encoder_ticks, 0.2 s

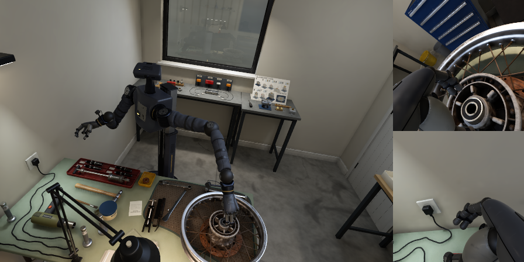R joints 26 17 -43 133 -22 -102 115, 518 -100 255, 71 41 -57, 50 -87 0, 47, tips 15 16 124, 24 77 125, 6 78 125, -10 40 66, -21 39 60. L joints 72 117 -103 61 107 -30 1, 124 889 175, -5 7 -100, -51 -86 -4, 63, tips 15 -8 124, 24 -85 125, 7 -86 125, -10 -40 66, -22 -39 60. Torso joints 693. Base. Camera 786 1260 1157, -59 -60 -54, -75 65 11
2341,2244,1557,3560,1799,882,3354,47,15,16,124,24,77,125,6,78,125,-10,40,66,-21,39,60,2872,3380,874,2744,3260,1706,2057,63,15,-8,124,24,-85,125,7,-86,125,-10,-40,66,-22,-39,60,693,0,0,2048

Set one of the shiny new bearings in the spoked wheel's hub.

2342,2243,1557,3560,1799,882,3354,47,15,16,124,24,77,125,6,78,125,-10,40,66,-21,39,60,2716,3363,917,2770,3200,1735,2330,63,15,-8,124,24,-85,125,7,-86,126,-10,-40,65,-21,-39,60,693,0,0,2048
